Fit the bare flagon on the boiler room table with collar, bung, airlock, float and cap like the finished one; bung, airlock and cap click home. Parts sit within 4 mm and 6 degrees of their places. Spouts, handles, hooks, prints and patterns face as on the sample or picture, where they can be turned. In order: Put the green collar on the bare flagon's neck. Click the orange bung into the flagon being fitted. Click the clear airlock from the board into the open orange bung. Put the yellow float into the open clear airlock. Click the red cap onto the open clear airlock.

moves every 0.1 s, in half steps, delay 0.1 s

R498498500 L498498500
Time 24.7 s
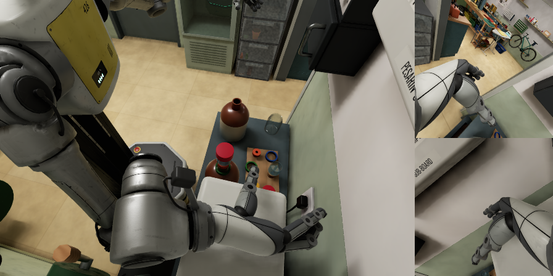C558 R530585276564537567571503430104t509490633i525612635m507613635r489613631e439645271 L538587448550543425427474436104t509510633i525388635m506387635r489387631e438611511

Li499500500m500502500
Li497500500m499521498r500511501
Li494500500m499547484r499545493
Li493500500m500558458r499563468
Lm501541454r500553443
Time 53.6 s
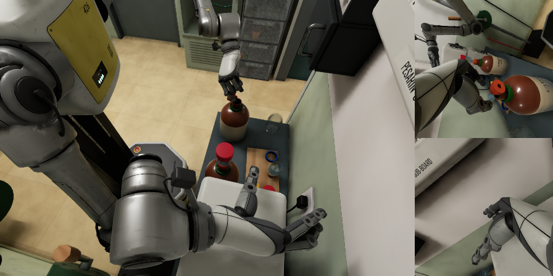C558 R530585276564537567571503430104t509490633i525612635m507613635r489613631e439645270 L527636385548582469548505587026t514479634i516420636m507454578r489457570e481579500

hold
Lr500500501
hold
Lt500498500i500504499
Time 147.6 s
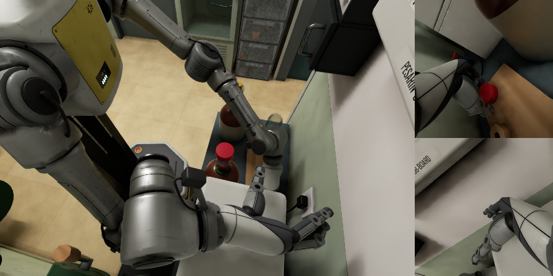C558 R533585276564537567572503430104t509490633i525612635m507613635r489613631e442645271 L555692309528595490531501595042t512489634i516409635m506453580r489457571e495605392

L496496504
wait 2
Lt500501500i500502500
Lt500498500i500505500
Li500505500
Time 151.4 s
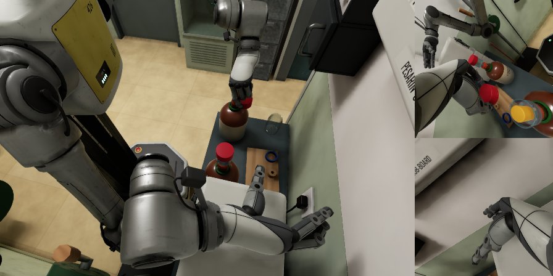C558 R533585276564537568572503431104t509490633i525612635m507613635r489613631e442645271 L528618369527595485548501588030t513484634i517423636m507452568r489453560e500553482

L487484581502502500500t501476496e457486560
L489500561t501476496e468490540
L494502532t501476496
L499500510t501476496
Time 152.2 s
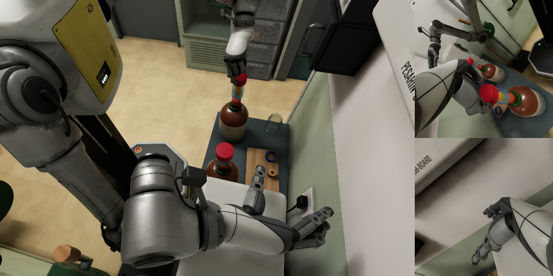C558 R533585276564537567572503430104t509490633i525612635m507613635r489613631e442645271 L526616385526595485549500587030t513484634i517423636m507452568r489453560e493550492

Lt501476496
Lt501476496i503524493
Lt501476496
Lt501476496
L498500500t501476496
L498500498t501476496
Lt501476496
Lt501476496
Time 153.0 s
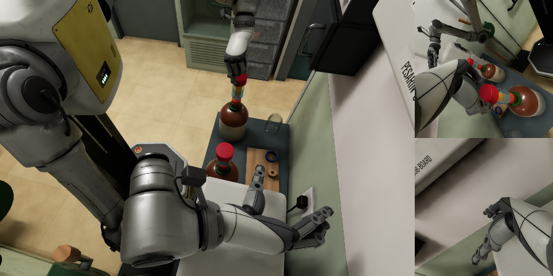C558 R533585276564537567572503430104t509490633i525612635m507613635r489613631e442645271 L526616385526595485549500587030t513484634i517423636m507452568r489453560e493551491

Lt501476496
Lt501476496
L498502500498500502500t501476496
L498508500496500502500t501476496
L498512498496500502500t501476496
L498518500t501476496
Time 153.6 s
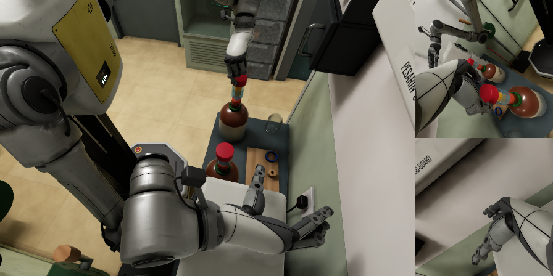C558 R533585276564537567572503430104t509490633i525612635m507613635r489613631e442645271 L526617385525595484549502587030t513484634i517423636m507452568r489453560e493552491

L496518500t501476496
L496514500t501476496
L498508502t501476496
Lt501476496
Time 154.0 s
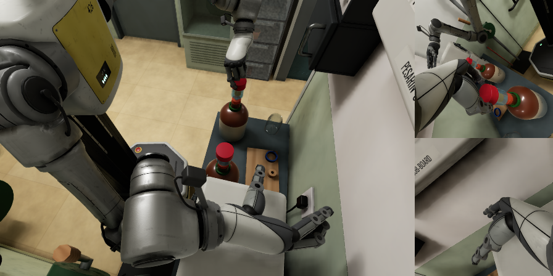C558 R533585276564537567572503430104t509490633i525612635m507613635r489613631e442645271 L526621384525595483549503587030t513484634i517423636m507452568r489453560e493555491

Lt501476496
Lt501476496
Lt501476496
Lt501476496
Lt501476496
L498500500t502465491i505533487
L498504500t503460489i506538484
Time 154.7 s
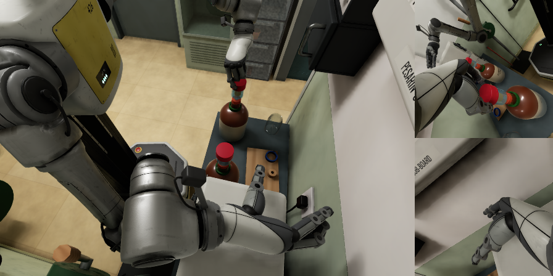C558 R533585276564537567572503430104t509490633i525612635m507613635r489613631e442645271 L526621385525595483549503587030t513484634i519424636m507452568r489453560e493555491

L496506500t503458488i503539483
L498506500t503458488
Lt504457487
L498500500t504458487
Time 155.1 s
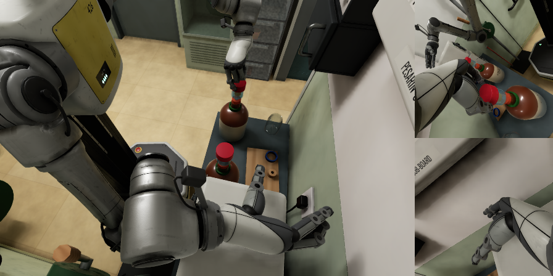C558 R533585276564537567572503430104t509490633i525612635m507613635r489613631e442645271 L526623384525595483549503587030t513484634i518424635m507452568r489453560e493556491

Lt504458488
Lt504459488
Lt504458488
Lt504458488
Lt504458488
L498502502t504458488
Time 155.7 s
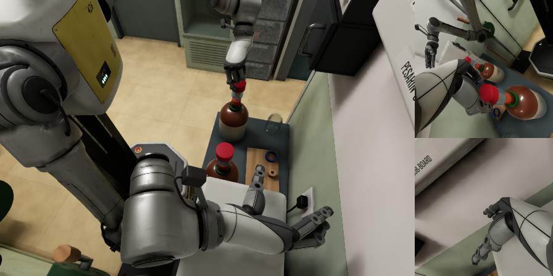C558 R533585276564537567572503430104t509490633i525612635m507613635r489613631e442645271 L526623384525595483549503587030t513484634i518424635m507452568r489453560e493556491

L498510502t504458488
L498512500t504458488
L498514500t504458488
L498516500t504458488
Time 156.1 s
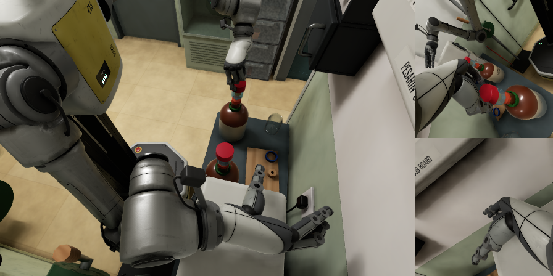C558 R533585276564537567572503430104t509490633i525612635m507613635r489613631e442645271 L526623384526595483549502587030t513484634i518424635m507452568r489453560e493556491

Lt505458488
Lt504458487
Lt504458487
Lt504458487
Lt504458488
Lt504458488
L498512502t504458488
L498508502t504458488
L498502502t504458488
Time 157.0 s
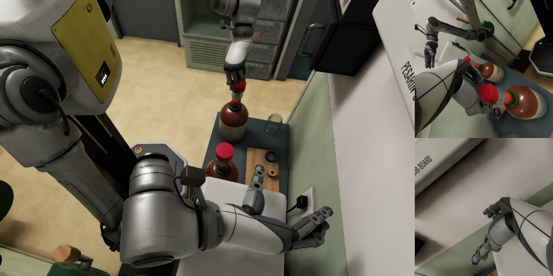C558 R533585276564537567572503430104t509490633i525612635m507613635r489613631e442645271 L526623384526595483549502587030t513484634i518424635m507452568r489453560e493556491

L498500502t504458488
L498498502t504458488i505539484
Lt504458488
Lt504458488
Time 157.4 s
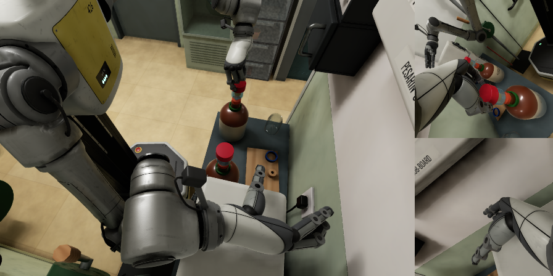C558 R533585276564537567572503430104t509490633i525612635m507613635r489613631e442645271 L526623384525595483549503587030t513484634i517424635m507452568r489453560e493556491

Lt504458488
Lt504458488
Lt504458488
Lt504458488
Lt501478496i503521494
Lt500501500i500501500
L498500500i500499500
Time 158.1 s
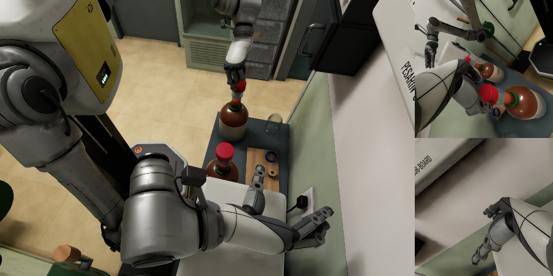C558 R533585276564537567572503430104t509490633i525612635m507613635r489613631e442645271 L526623384525595483549503587030t513484634i516424635m507452568r489453560e493556491

hold
Lt500499500i500499500
Lt500500499
Lt499504500i500496500m500500501
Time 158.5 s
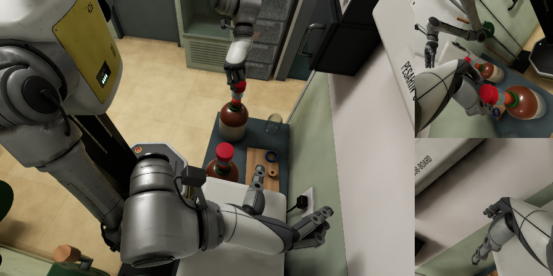C558 R533585276564537567572503430104t509490633i525612635m507613635r489613631e442645271 L526623384525595483549503587034t513486634i515421635m507452568r489453560e493556491

Lt499505500i501490500m500501506r500502505
Lt500503501
Lt500498500i500495500m500500507r500501506
Lt501496500i500499500m500500506r500501506
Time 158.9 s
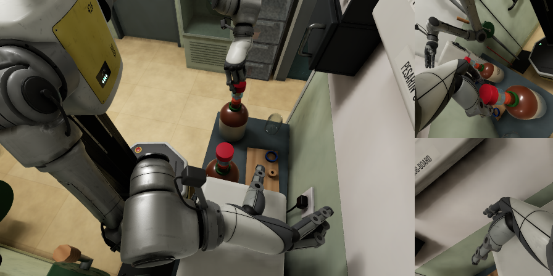C558 R533585276564537567572503430104t509490633i525612635m507613635r489613631e442645271 L526623384525595483549503587042t512491634i516412635m507453574r489455565e493556491

Lm500500505r500501505
Lr500501504
Lm500500502
L498492502
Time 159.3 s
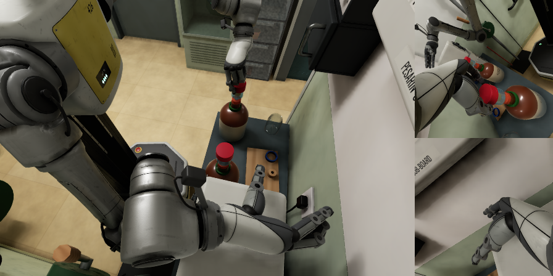C558 R533585276564537567572503430104t509490633i525612635m507613635r489613631e442645271 L526623384525595483549503587038t512487634i516412635m507453579r489456571e493556491

L498478502
L498472502e498480502
L500472504
L502480504
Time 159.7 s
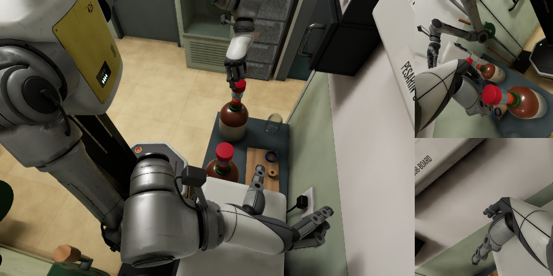C558 R533585276564537567572503430104t509490633i525612635m507613635r489613631e442645271 L526619385525595483549503587038t512487634i516412635m507453580r489456571e493553492

hold
hold
hold
Lt500499500i500503500
L498500502t501495500i500507500
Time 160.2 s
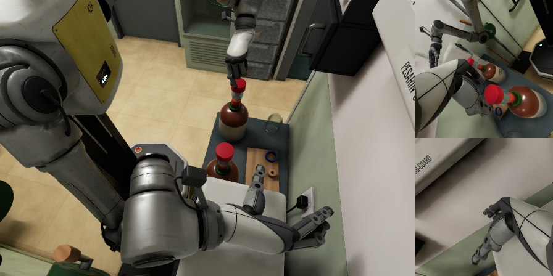C558 R533585276564537567572503430104t509490633i525612635m507613635r489613631e442645271 L526618385525595483549503587038t512487634i516412636m507453580r489456571e493552492

Lt501492500i500510500
Lt501491500i500511500
Lt501492500i500511500
Lt501492501i500511500
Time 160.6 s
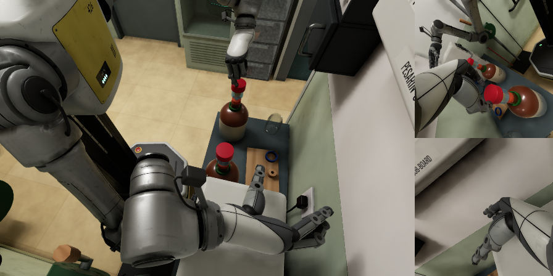C558 R533585276564537567572503430104t509490633i525612635m507613635r489613631e442645271 L526618385525595483549503587024t514479634i516423636m507453580r489456571e493552492

Lt501492501i500506500
Lt501491500i500505500
Lt500497499i501506499
Lt500494498i501510498m500500498r500500498
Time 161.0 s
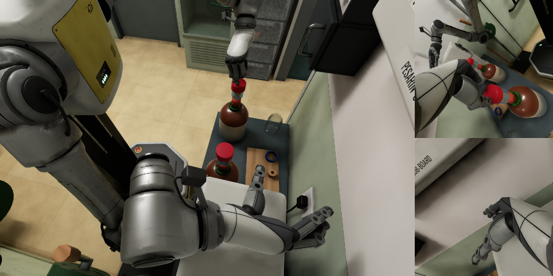C558 R533585276564537567572503430104t509490633i525612635m507613635r489613631e442645271 L526618385525595483549503587009t515468634i517433636m507453580r489456571e493552492

Lt500498500i500501500m500501500r500501500
Lt500498500i500501500m500501500
Lt500493498i501504498m500500498r500500498
Lt500499500i499497500m500499500r500500501
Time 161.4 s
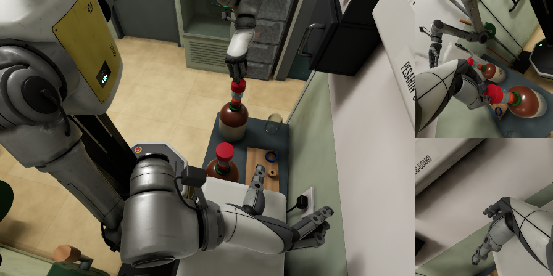C558 R533585276564537567572503430104t509490633i525612635m507613635r489613631e442645271 L526618385525595483549503587003t516465633i517438634m507453579r489457571e493552492

Lt500501501i499495501r500500501
L498500500m500500502
hold
hold
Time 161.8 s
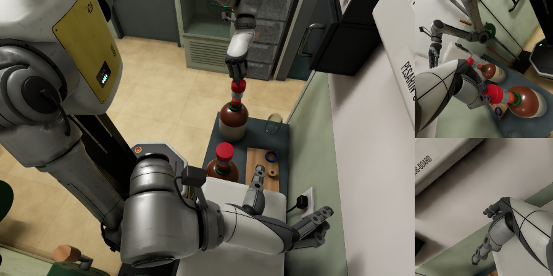C558 R533585276564537567572503430104t509490633i525612635m507613635r489613631e442645271 L526618385525595483549503587006t516466634i517434635m507453580r489457571e493553492

L498500502
hold
hold
L498500500
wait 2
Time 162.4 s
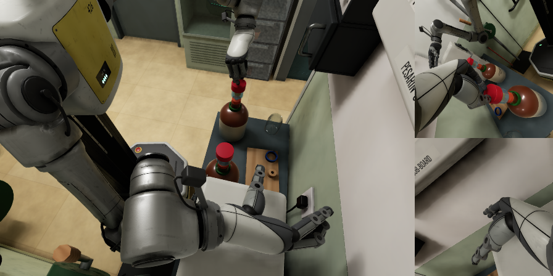C558 R533585276564537567572503430104t509490633i525612635m507613635r489613631e442645271 L527618385525595483549503587006t516466634i517434635m507453581r489457571e493553492

hold
L496506500
L496514500
L498518502
L498524502500500500500
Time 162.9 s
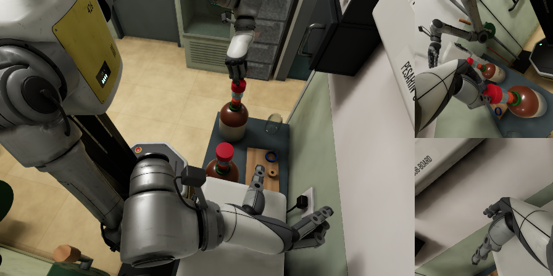C558 R533585276564537567572503430104t509490633i525612635m507613635r489613631e442645271 L526619385526595483549502587007t516466634i517434635m507453581r489457571e493553492

L498526502t500499500
L498528502
Li500498501
L498528500t500498500
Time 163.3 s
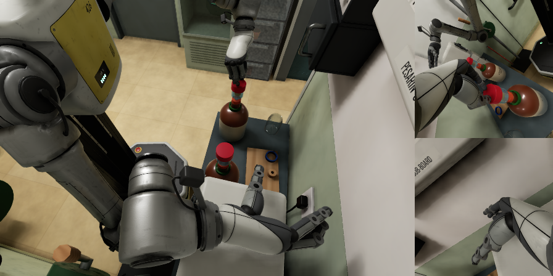C558 R533585276564537567572503430104t509490633i525612635m507613635r489613631e442645271 L526619385527595483548502587007t516466634i517434635m507453581r489457571e493554492

hold
hold
L498512502
L498496502
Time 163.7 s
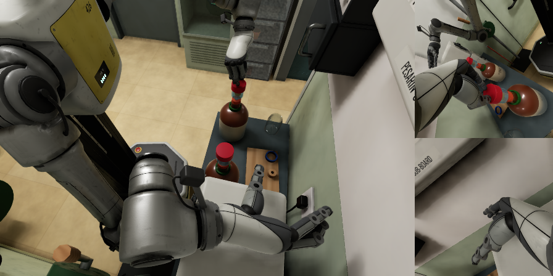C558 R533585276564537567572503430104t509490633i525612635m507613635r489613631e442645271 L526619385527595484548501587006t516466634i517434636m507453581r489457571e493554492

L498486500t500498500
L496478500
L494482502t500501500
Li500500499
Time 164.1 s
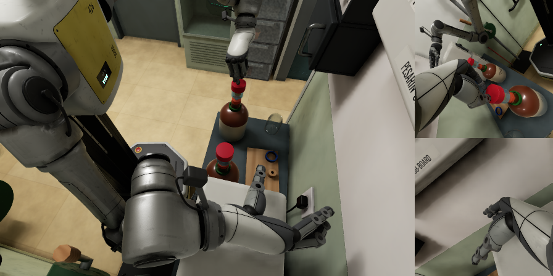C558 R533585276564537567572503430104t509490633i525612635m507613635r489613631e442645271 L526616385525595483548502587005t516464634i517433636m507453581r489457571e492552492

hold
hold
hold
hold
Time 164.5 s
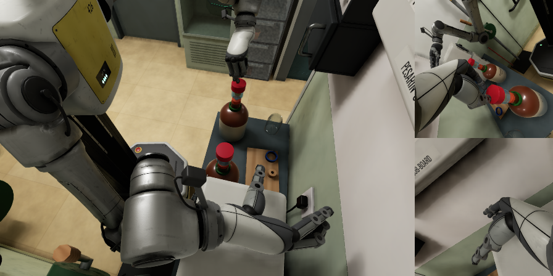C558 R533585276564537567572503430104t509490633i525612635m507613635r489613631e442645271 L526616385525595483549503587006t516466634i517433635m507453581r489457571e492552492

L496480508t499504500i499496500
L497460522t499508500i499492501e487476511
L495452548t498510500i499489501e468470530
L494454572t498511500i500489500e453476543
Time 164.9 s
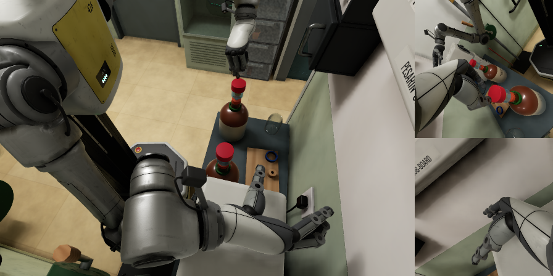C558 R533585276564537568572503430104t509490633i525612635m507613635r489613631e442645271 L526609391526595483548502587017t515472634i516426636m507453581r489457571e488548496

L495458586t498511500i500489500e445478547
L495462586t498511500i500489500
L496474572t498511500i500489500
L497486552t498511500i500489500
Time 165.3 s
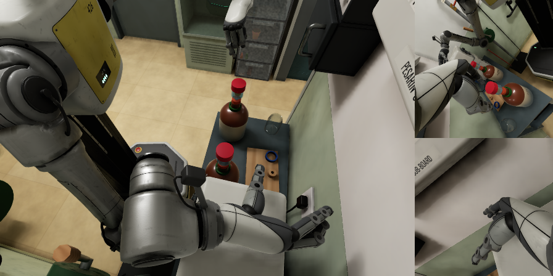C558 R533585276564537567572503431104t509490633i525612635m507613635r489613631e442645271 L526602406526595483548503587035t513484634i516414636m507453581r489457571e478544504

L498496528t499510500i500491500
hold
hold
hold
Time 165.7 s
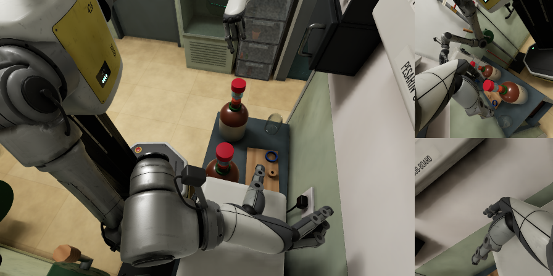C558 R533585276564537567572503430104t509490633i525612635m507613635r489613631e442645271 L526601412525595483549503587051t511496634i516403636m507453580r489457571e474544508

hold
hold
L498498500
hold
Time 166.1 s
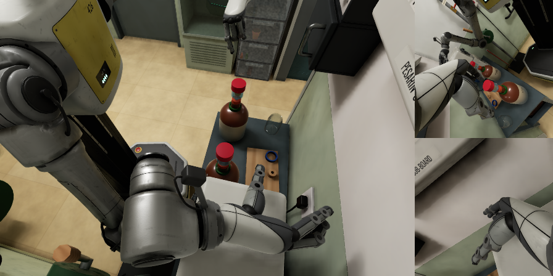C558 R533585276564537567572503430104t509490633i525612635m507613635r489613631e442645271 L525601412525595483549503587051t511496634i516403636m507453580r489457571e474543508

hold
hold
hold
hold
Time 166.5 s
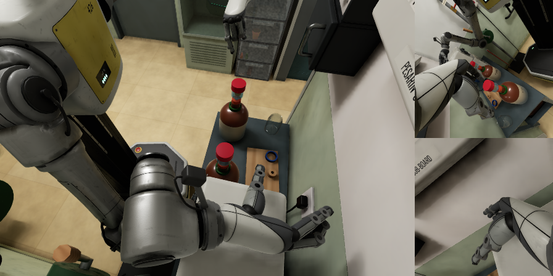C558 R533585276564537567572503430104t509490633i525612635m507613635r489613631e442645271 L526601412525595483549503587051t511496634i516403636m507453580r489457571e474543508

done
